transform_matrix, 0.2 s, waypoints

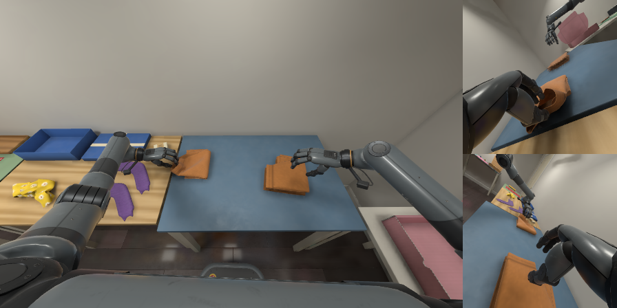R 484 -264 953, 14 34 -93, 36 86 37, 54, tips 16 12 123, 27 82 125, 6 82 124, -16 83 121. L 581 315 830, 12 -52 -85, -19 82 -53, 23, tips 17 -27 124, 25 -67 124, 6 -67 125, -14 -67 121. Base. Head 2 50. Camera 127 3 1460, 64 2 -77, 3 -100 0
right matrix: -0.922 0.361 0.143 0.484 0.388 0.856 0.342 -0.264 0.001 0.371 -0.929 0.953; gripper: 0.054; thumb: 0.016 0.012 0.123; index: 0.027 0.082 0.125; middle: 0.006 0.082 0.124; ring: -0.016 0.083 0.121
left matrix: -0.974 -0.193 0.115 0.581 -0.225 0.823 -0.521 0.315 0.006 -0.534 -0.846 0.830; gripper: 0.023; thumb: 0.017 -0.027 0.124; index: 0.025 -0.067 0.124; middle: 0.006 -0.067 0.125; ring: -0.014 -0.067 0.121
base: 0.000 0.000 0.000
head: 0.034 0.872

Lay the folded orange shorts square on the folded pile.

right matrix: -0.922 0.361 0.143 0.484 0.388 0.856 0.342 -0.264 0.002 0.371 -0.929 0.953; thumb: 0.016 0.011 0.123
left matrix: -0.970 -0.208 0.124 0.579 -0.242 0.824 -0.512 0.328 0.004 -0.527 -0.850 0.836; gripper: 0.027; thumb: 0.017 -0.025 0.123; index: 0.025 -0.069 0.124; middle: 0.006 -0.069 0.125; ring: -0.014 -0.069 0.121
